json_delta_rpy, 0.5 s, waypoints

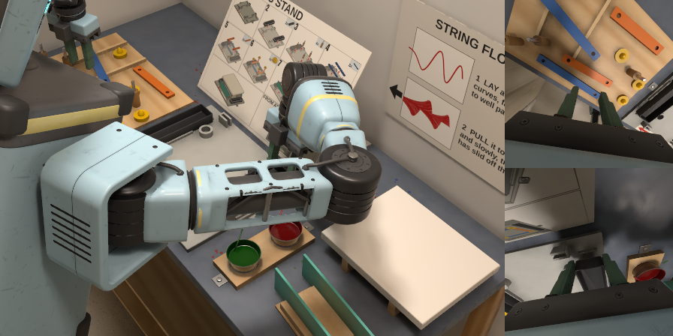R 491 -257 50, -23 8 -97, -33 -94 0, 49. L 486 280 126, 0 0 -100, 4 -100 0, 38. Base. Camera -360 -743 995, 60 39 -69, 54 -84 -1

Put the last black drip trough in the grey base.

{"right": {"position": {"x": -0.3, "y": 0.1, "z": -9.6}, "rotation": {"roll": 0.4, "pitch": 0.2, "yaw": 0.1}, "grip": 0.37}, "left": {"position": {"x": -0.1, "y": 0.1, "z": -0.2}}, "base": {"forward": 0.0, "left": 0.1, "turn_left": 0.0}}
